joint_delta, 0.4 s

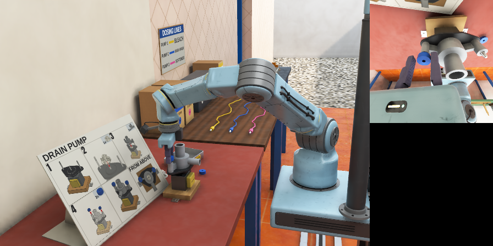R joints -68 53 -76 104 32 83 121, 516 190 153, 0 1 -100, 17 -99 -1, 33. Torso joints 545. Base. Camera 51 1283 643, 33 -89 -30, -94 -33 -5

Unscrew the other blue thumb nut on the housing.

R514466550492479452369467 B500500500
